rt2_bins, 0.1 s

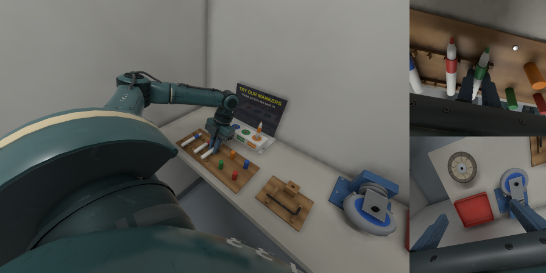R 508 -204 266, 0 0 -100, 0 100 0, 110. L 384 388 19, -32 -3 -95, 9 -100 0, 15. Base. Head 51 41. Camera 82 66 478, 47 59 -66, 78 -62 0

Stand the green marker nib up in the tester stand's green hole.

0 128 128 128 128 128 128 0 129 128 135 129 117 128 255 128 128 128 128 128
